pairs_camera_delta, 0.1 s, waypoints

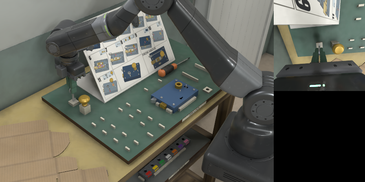R -232 -7 1292, -2 79 61, 73 43 -53, 4. Base. Camera 1694, 2 -79 -61

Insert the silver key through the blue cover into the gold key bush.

position x=+1 y=-15 z=-11 rotation rx=+0.0 ry=+0.3 rz=+0.4 grip=-4 | base forward=+0 left=+0 turn_left=+0.0
